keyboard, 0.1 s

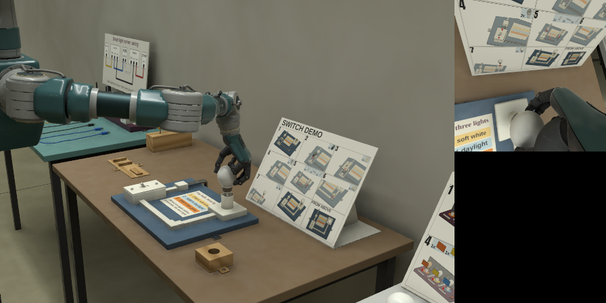R -3 560 1513, -46 88 9, 86 47 -18, 51, tips 15 12 124, 24 79 125, 6 78 125, -10 42 56, -22 42 51. Base. Camera 688, 0 31 95, 100 1 0

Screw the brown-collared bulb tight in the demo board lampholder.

> e11 x15
